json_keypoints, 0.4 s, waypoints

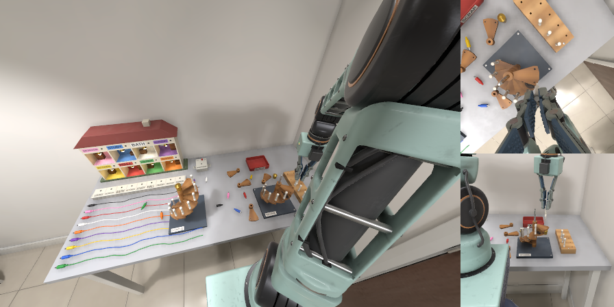R 333 -237 256, 0 0 -100, -45 -90 0, 8. Base. Camera 1 118 729, 73 -15 -67, -21 -98 0
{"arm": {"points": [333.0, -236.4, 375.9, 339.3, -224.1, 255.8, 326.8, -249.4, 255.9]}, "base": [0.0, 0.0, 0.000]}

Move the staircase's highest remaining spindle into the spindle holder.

{"arm": {"points": [344.5, -301.0, 358.3, 348.0, -290.9, 238.4, 339.0, -309.0, 238.3]}, "base": [-0.2, 0.0, 0.000]}
